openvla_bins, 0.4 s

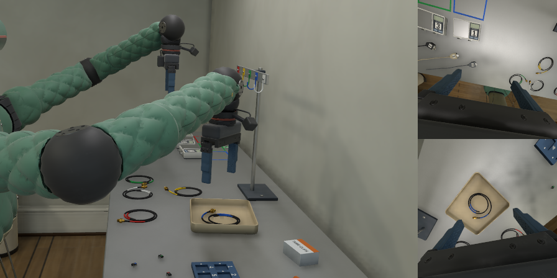R 25 81 1221, -5 98 20, -52 15 -84, 110. L -135 -172 1763, -5 98 20, 16 21 -97, 110. Camera 458, 5 -98 -20

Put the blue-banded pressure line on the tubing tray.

done
